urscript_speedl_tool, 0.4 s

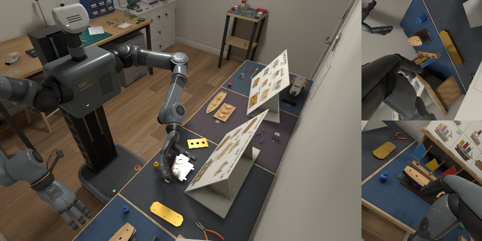R -346 730 308, 0 100 0, 81 0 -59, 96, tips 17 -13 122, 29 106 123, 6 107 125, -18 107 121. L 21 674 440, 58 28 -77, 82 -27 51, 96, tips 17 13 122, 29 -106 123, 6 -107 125, -18 -107 121. Base. Camera 1658, 2 70 72, 100 -3 0

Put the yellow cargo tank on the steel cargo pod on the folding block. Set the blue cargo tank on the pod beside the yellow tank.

speedl(in_tool([0.000, 0.000, 0.000, 0.00, 0.00, 0.00]), a=5) # right
rq_move(0) # right
set_thumb([0.000, 0.000, 0.000]) # right
set_index([0.000, 0.000, 0.000]) # right
set_middle([0.000, 0.000, 0.000]) # right
set_ring([0.000, 0.000, 0.000]) # right
speedl(in_tool([0.201, -0.013, -0.063, -0.15, 1.46, -0.88]), a=5) # left
rq_move(0) # left
set_thumb([0.000, 0.000, 0.000]) # left
set_index([0.000, 0.000, 0.000]) # left
set_middle([0.000, 0.000, 0.000]) # left
set_ring([0.000, 0.000, 0.000]) # left
set_base([0.000, 0.000, 0.000])
